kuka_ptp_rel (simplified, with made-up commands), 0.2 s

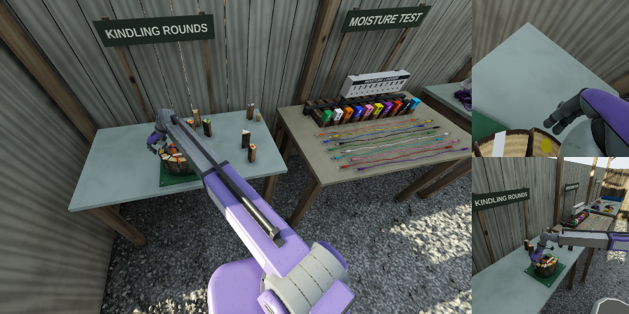R joints -24 86 303 26 -69 -63, 768 406 127, 0 -12 -99, 16 98 -12, 45, tips 15 18 121, 23 78 123, 6 78 123, -9 30 76, -18 32 67. Torso joints 699. Base. Head -12 50. Camera 32 157 874, 63 -14 -77, -21 -98 0

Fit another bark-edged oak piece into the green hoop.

PTP_REL {A1 -0.16, A2 0.14, A3 1.0, A4 -0.20, A5 -0.18, A6 0.26}
GRIP(47.3)
SET_little({little_x 0.1, little_y 0.3, little_z 1.7})
